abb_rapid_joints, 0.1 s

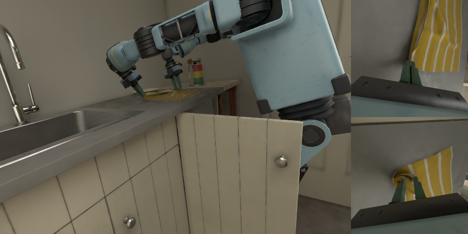R joints 116 11 -121 59 124 -81 123, 552 -114 940, -28 2 -96, -96 -10 27, 21. L joints 99 14 -83 33 110 -93 -72, 608 145 942, -28 -40 -87, -96 7 27, 2. Torso joints 467. Base. Camera -97 839 1064, 57 -78 -26, -82 -56 -12
T_ROB_R: MoveAbsJ [116.3,11.2,-120.5,58.9,124.2,-81.4,123.0], vmax, fine, tool0;
T_ROB_R: g_MoveTo 21.3;
T_ROB_L: MoveAbsJ [99.4,13.8,-83.2,33.3,109.5,-92.9,-71.9], vmax, fine, tool0;
T_ROB_L: g_MoveTo 2.0;
Set_torso [466.5];
Set_base [0.0,0.0,0.0];

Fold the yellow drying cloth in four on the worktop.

T_ROB_R: MoveAbsJ [116.4,11.1,-120.4,58.8,124.2,-81.5,123.1], vmax, fine, tool0;
T_ROB_R: g_MoveTo 25.3;
T_ROB_L: MoveAbsJ [99.4,13.7,-83.2,33.3,109.5,-92.9,-72.0], vmax, fine, tool0;
T_ROB_L: g_MoveTo 3.6;
Set_base [-0.1,0.0,0.0];
